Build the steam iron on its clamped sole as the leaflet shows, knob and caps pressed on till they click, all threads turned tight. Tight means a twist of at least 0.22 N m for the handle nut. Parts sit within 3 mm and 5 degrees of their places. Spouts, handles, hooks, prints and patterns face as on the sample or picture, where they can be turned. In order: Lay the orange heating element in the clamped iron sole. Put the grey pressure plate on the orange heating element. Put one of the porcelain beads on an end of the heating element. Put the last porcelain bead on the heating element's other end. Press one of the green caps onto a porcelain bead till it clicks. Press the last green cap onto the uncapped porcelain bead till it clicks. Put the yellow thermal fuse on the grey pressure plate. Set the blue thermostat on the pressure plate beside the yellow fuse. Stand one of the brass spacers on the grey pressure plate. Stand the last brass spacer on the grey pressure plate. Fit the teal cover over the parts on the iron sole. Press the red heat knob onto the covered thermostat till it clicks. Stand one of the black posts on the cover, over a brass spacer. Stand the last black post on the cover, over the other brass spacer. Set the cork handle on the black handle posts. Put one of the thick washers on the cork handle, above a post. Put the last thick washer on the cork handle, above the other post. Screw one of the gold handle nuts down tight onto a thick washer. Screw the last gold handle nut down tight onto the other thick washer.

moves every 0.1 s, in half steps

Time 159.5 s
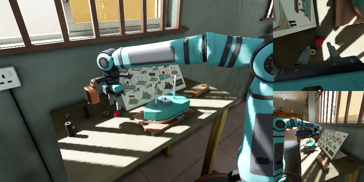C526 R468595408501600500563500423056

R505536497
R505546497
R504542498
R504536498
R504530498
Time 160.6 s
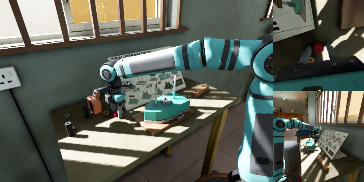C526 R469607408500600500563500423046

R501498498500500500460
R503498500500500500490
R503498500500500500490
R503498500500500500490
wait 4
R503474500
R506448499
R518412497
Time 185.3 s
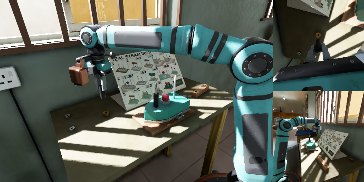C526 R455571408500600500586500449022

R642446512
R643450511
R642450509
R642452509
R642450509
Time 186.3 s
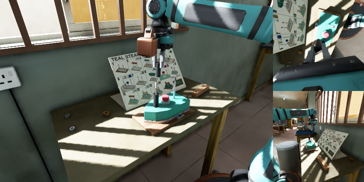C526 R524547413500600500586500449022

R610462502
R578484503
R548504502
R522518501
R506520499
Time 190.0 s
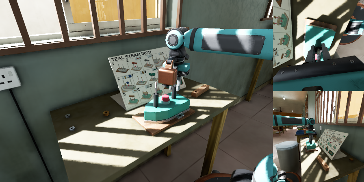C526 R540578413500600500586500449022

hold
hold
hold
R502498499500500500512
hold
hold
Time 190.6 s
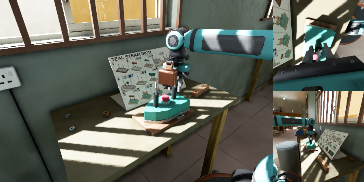C526 R541578413500600500586500449034

hold
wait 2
R505476504500500500513
R512456512
R528444532500502500500
R548450553500506500500
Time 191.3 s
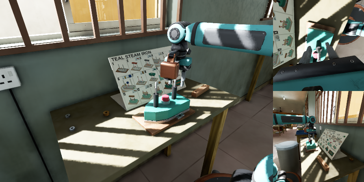C526 R544571417500600500586500449047

R571468576500510500500
R588486591502514499500
R601504597502518499500
R605514596502520499500
R608526593502522499500
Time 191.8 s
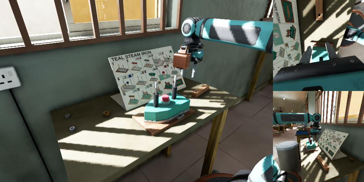C526 R565570438499600499579500438047

R609536590502522499500
R608546585502522499500
R604556579500520497500
R593568569500516497500
R578574558503514497500
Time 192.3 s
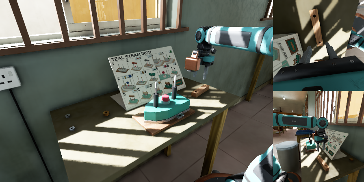C526 R588582457499600499568500427047

R552564538
R529548521
R512528508501500498500
R503516503
hold
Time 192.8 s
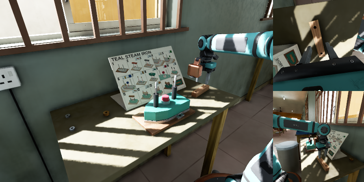C526 R593591462500600500566500425047

hold
R501498498
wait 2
R501520496
R500544494
R501554496
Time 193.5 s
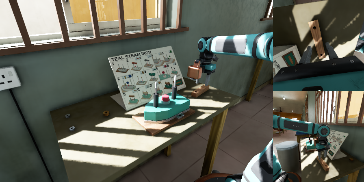C526 R593595461500600500566500425047

R500550497
R501540498
R500534497
R500520497
R500508497
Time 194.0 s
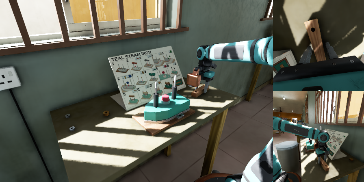C526 R593605461500600500566500425047

hold
R501498498
hold
R501498498500500500493
hold
R500498497500500500493
hold
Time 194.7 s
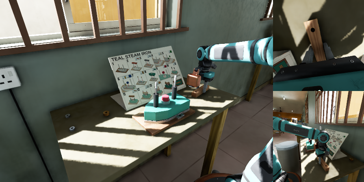C526 R593605461500600500566500425034

R500498497500500500493
hold
R500498500500500500493
hold
hold
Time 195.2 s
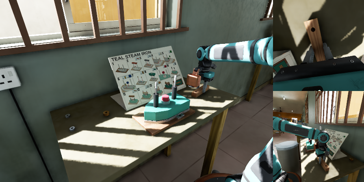C526 R593605461500600500566500425031

hold
R500472497
R498444496
R485408492
R469390486
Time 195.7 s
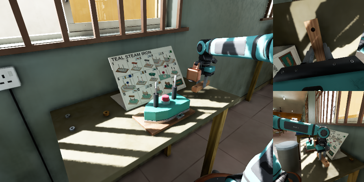C526 R592594461500600500566500425031

R446382476
R428384464500502500500
R413394453500504500500
R405404444499506502500
R401416434499508502500
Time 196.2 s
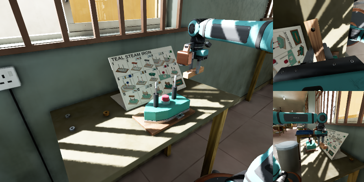C526 R576571453501600500564500423031

R401424425499508502500
R400432416500508503500
R401440412500508503500
R402448404499508502500
R404456398499506502500
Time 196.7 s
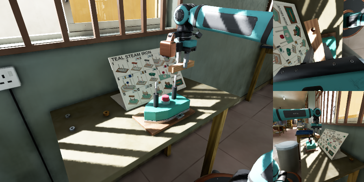C526 R550555432501600501558500419031

R407462393499504502500
R410470392499504502500
R419482396
R429496406
R451510430
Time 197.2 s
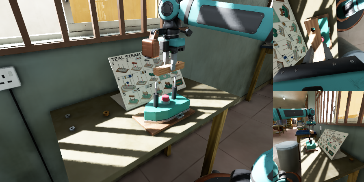C526 R531550409501600501557500418031

R470520455
R488524479
R496522492
hold
R501506498
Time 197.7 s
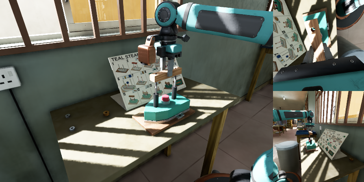C526 R528555405500600500557500418031

hold
hold
hold
R501504498
R501510498
R501520498501500498500
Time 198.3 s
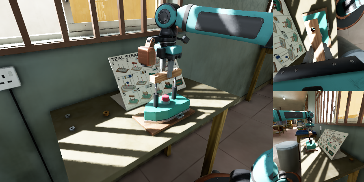C526 R528556405500600500557500418031

R501526498
R501530498501500498500
R501530498501500498500
R501528498
R501526498
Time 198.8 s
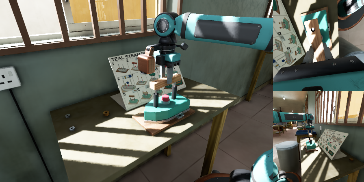C526 R528563405502600501557500418031

R501516498
hold
hold
hold
R502512497499500502500
R504524498498500503500
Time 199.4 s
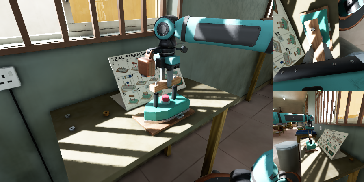C526 R528567405501600500557499418031

R503528499
R501520498501500503500
R501510498
hold
hold
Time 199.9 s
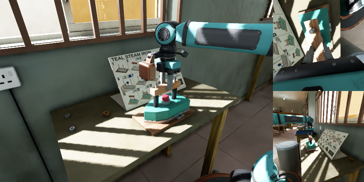C526 R529570405500600500557500418031

R501498498500500500512
hold
hold
hold
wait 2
R498474499
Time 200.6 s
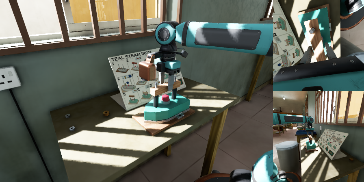C526 R529570405500600500557500418043

R492448497
R477422494
R457414488
R429424483500494500500
R402442476500486500500
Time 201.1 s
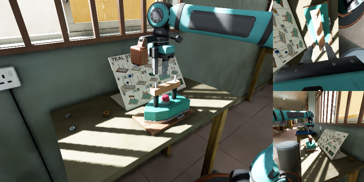C526 R521555403500600500557500418043

R380468472500472500500
R367488468500460500500
R363508468500450500500
R362520468500444500500
R363530470499438501500
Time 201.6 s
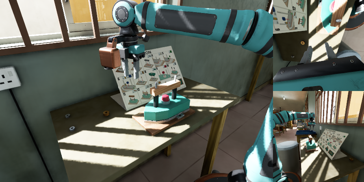C526 R488553396500600501583500445043

R364536471498434501500
R368542473498432501500
R371548472500432500500
R374554473500432500500
R374558474500434502500
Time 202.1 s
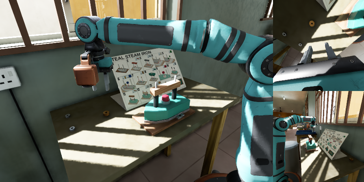C526 R456565390501600500600499497043

R378562476498434502500
R383568475498436502500
R388576477500440500500
R395584477500446500500
R410590479500454500500
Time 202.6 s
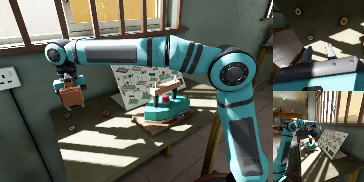C526 R431580385501600500591499541043

R429590483499462502500
R458572489501476503500
R481548493
R497524498
R500512500
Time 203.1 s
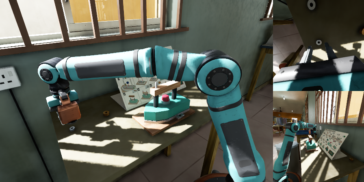C526 R421597383500600500582500557043

hold
hold
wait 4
R504496501
hold
hold
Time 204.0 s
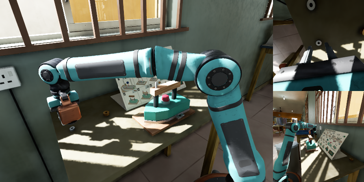C526 R421597383500600500582500557043

hold
R504512498500500500497
R507530497
R507540497
R506538499
R504530498
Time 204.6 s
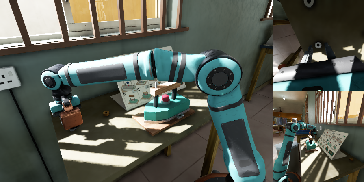C526 R421604383500600500582500557040

R503524499
R503512499
R503504499
hold
hold
R503496499500500500495
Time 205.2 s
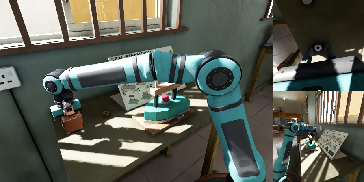C526 R421607383500600500582500557040

hold
R503498499500500500495
hold
R501498498500500500495
hold
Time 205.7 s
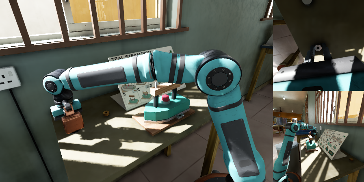C526 R421608383500600500582500557026

R503496499500500500495
hold
R503496499500500500495
hold
hold
hold
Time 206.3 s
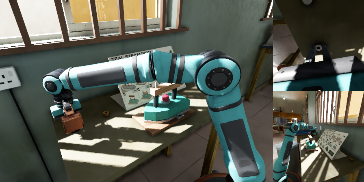C526 R421607383500600500582500557022

R506472499
R512444501
R533414508
R559402514
R587398518
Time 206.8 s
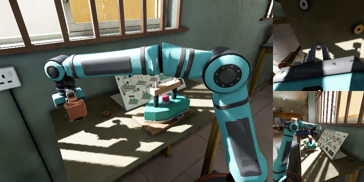C526 R428592385500600500582500557022

R607402520
R622412521500500500500
R628422518
R633430514
R635434513
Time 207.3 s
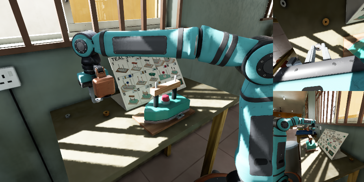C526 R457574389499600500582501557022

R637438512
R639442511
R641446510
R641448510
R642450513
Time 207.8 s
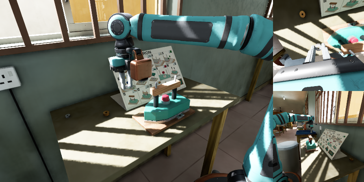C526 R486562392499600500582501557022

R640452516
R630456519
R613464520
R582484518
R550502512
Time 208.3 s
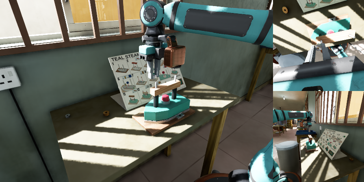C526 R515554396499600500582501557022

R523516506
R509518501
R504512498
R501504498
hold
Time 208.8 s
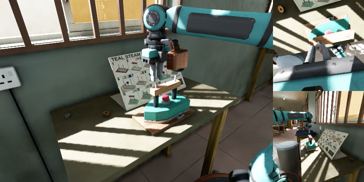C526 R517557397500600500582500557022

hold
hold
hold
R501500498
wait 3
R502504497
R502510497
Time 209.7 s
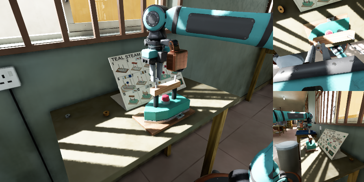C526 R517557397500600500582500557022

R502518497
R501522498
R501526498
R503528499
R503524499
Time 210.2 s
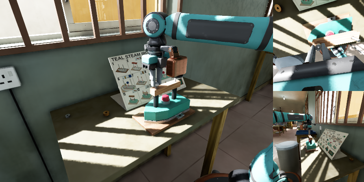C526 R516562397500600500582500557022

R501518498
R501510498
hold
hold
R501498498500500500513
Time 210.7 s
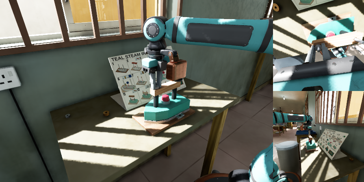C526 R517566397500600500582500557022

hold
hold
hold
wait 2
R495478504500500500505
R483458510
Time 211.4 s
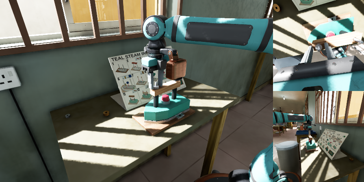C526 R516564397500600500582500557040

R453450526
R425458538
R395476547
R376494546
R365510538
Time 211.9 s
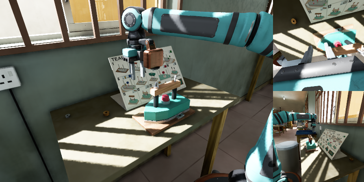C526 R494557407501600500582500557040

R360522530
R361530518
R362536507
R363540498
R365544492
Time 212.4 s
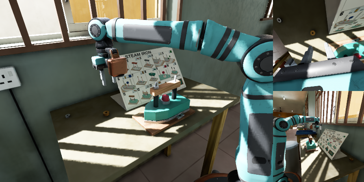C526 R461566410501600500582499557040

R367548489
R369552485
R371556486
R371558487
R372562492
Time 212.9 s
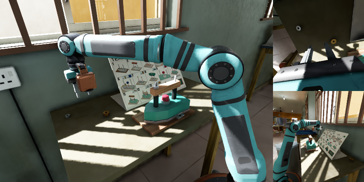C526 R433578407501600500582499557040

R376566497
R386570504
R402568508
R432556507
R462538506
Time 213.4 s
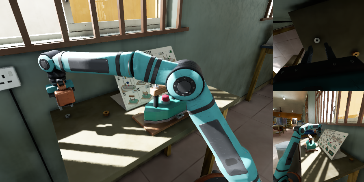C526 R406595408501600500582499557040

R486520503
R494508501
hold
hold
R503498499
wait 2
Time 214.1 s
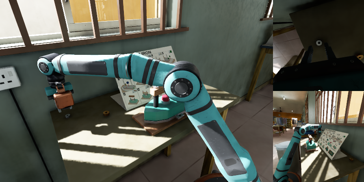C526 R404597409500600500582500557040

hold
hold
hold
R506494499
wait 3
R504514498
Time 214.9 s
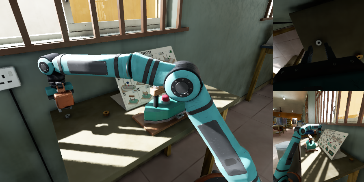C526 R405597409500600500582500557040

R508530496
R508540496
R507536497
R504530498
R504524498
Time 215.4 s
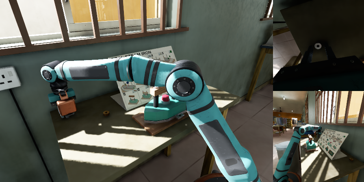C526 R406606408500600500582500557040

R501514498
hold
R503498499
hold
hold
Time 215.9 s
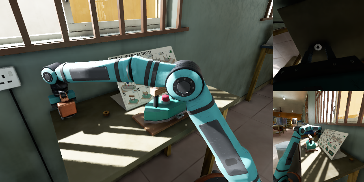C526 R406608408500600500582500557040

R503496499500500500495
hold
R503496499502500501495
hold
R502496497500500500495
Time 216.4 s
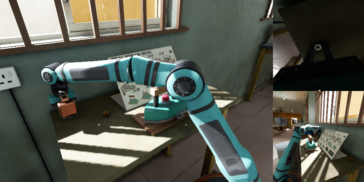C526 R406607408500600500582500557025

hold
R501498498500500500495
hold
R503496499499500502495
hold
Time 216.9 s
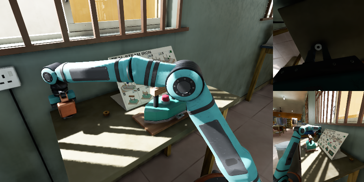C526 R405608408500600500582500557022

R503496499500500500500
hold
hold
hold
R507474500
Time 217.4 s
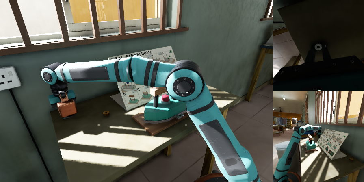C526 R406608408500600500582500557022

R514450500
R539428500
R567422498
R599424498
R619428500
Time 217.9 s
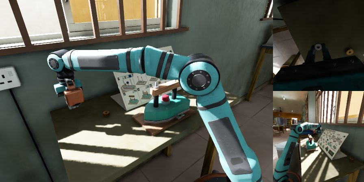C526 R419592408500600500582500557022

R631436501
R634442500
R636448499
R638452501
R640454502
